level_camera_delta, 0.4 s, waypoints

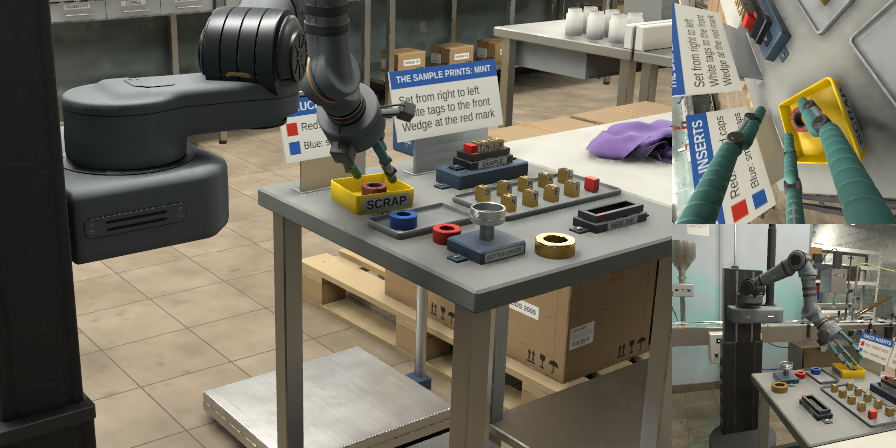R 70 475 1727, 27 65 71, 68 39 -62, 59. Base. Camera 537, 0 32 95, 100 0 0

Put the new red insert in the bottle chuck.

R539488425476531531503 B500500500
